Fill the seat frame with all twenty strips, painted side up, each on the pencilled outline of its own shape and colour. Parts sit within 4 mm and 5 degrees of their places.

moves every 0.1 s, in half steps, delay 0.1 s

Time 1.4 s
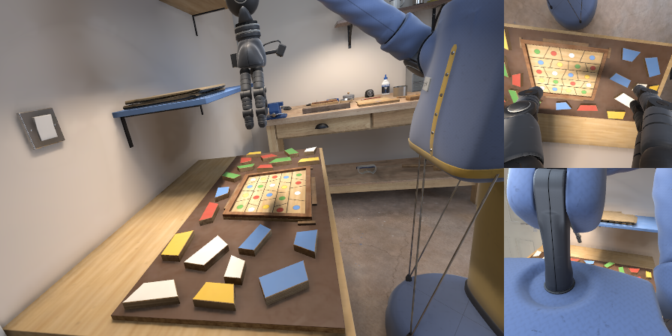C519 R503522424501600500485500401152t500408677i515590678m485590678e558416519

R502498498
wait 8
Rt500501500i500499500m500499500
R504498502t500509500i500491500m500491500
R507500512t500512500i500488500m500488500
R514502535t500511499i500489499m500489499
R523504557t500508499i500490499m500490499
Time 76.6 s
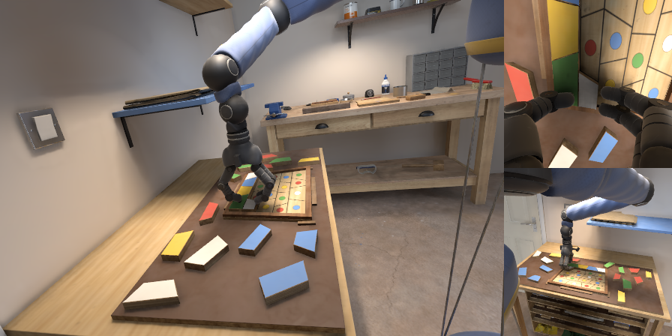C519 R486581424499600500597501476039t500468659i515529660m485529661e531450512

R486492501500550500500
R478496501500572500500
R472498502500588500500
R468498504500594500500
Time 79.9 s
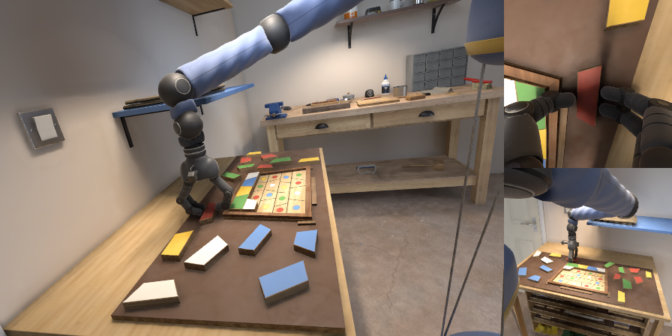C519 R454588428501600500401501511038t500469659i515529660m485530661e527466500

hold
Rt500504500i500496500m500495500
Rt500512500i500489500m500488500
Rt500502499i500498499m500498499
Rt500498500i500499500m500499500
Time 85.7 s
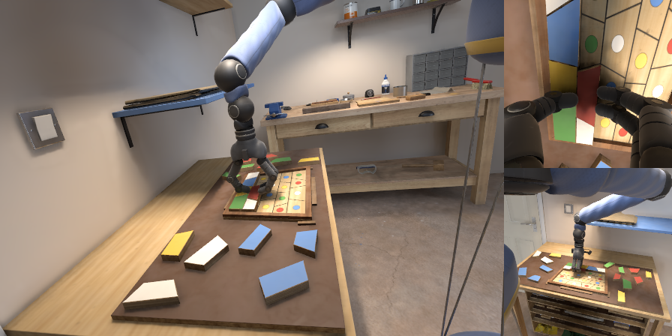C519 R490585444500600499598500481028t500473659i515523660m485523660e539443524

hold
Rt500506497i500496498m500495498
Rt500502499i500498499m500498499
Rt500499500i500501500m500501500
Rt500497500i500502500m500502500
Rt500496500i500504500m500504500
Rt500495501i500505500m500505500
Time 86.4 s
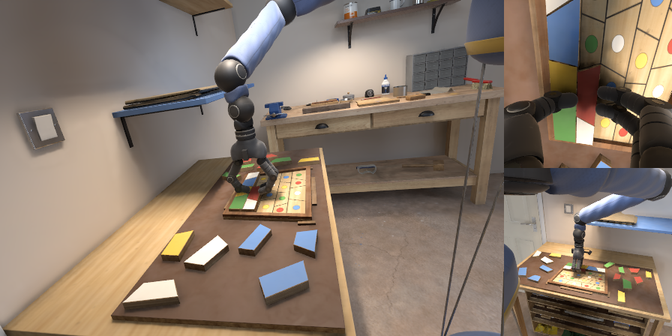C519 R490585444500600499598500481031t500471659i515525660m485525660e539443524

Rt500493500i500507500m500507500
Ri500505500
Rt500495500
Rt500497501
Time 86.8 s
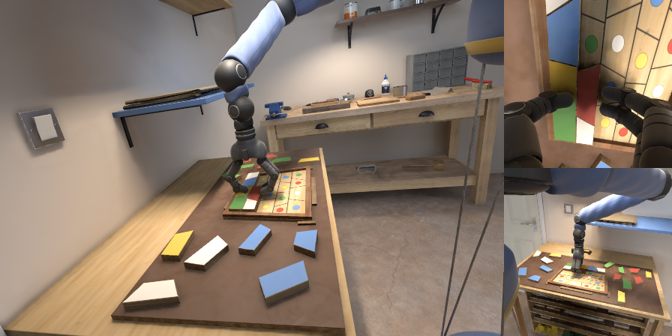C519 R490585444500600499598500481044t500465658i515531660m485531661e539443524

R502496498t500499501
R502488498
R502480500t500501500
R502472502t500503500
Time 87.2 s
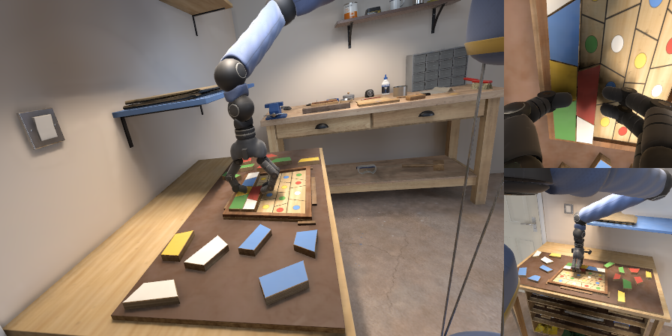C519 R490583444500600499598500481045t500464659i515531660m485532661e539442524

R502468506502504500500t500503499
R499472524502514502500
R495480544500524502500
R494490574500538506500t500501500e543492545
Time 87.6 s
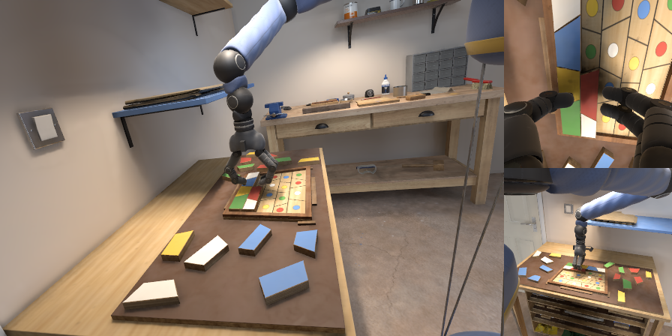C519 R489578449499600500596501472042t500467658i515531660m485532661e543440529

R488496595501550510500
R487498609501556516500
R487496615501558520500
R489496616499560524500
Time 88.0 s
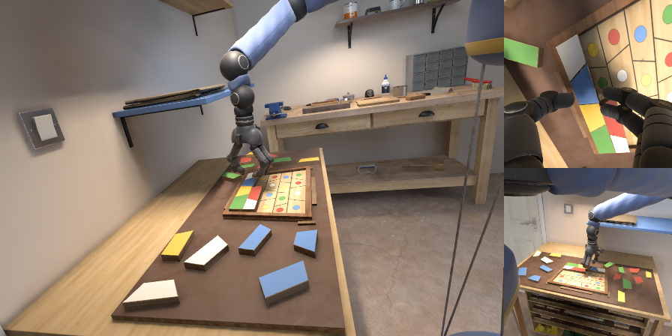C519 R486578472489599502577510437042t500467658i515531660m485532661e557439542

R487496615498560526500e586500561
R489498616496558526500e585498555
R487500615492558526500e583500549
R487504613490556525500e581504545
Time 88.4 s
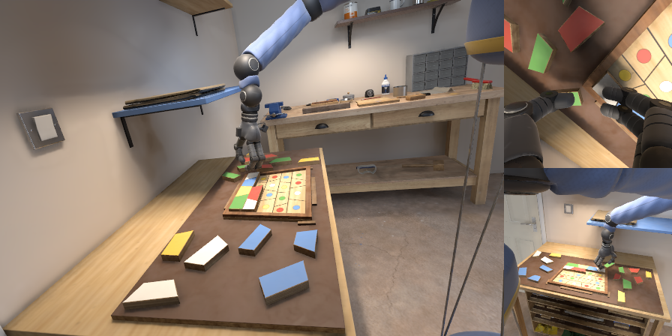C519 R482578497474596507539517410042t500467659i515531660m485532661e575439554

R485508609489554521500e568502536
R490512592487546515500
R490510568489534511500
R495508542494520506500
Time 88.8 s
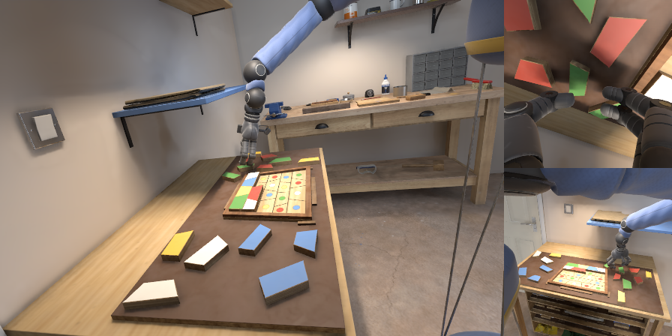C519 R479581519466594510503511401042t500467659i515531660m485532661e586440559

R497504520498510504500
hold
hold
R504496498
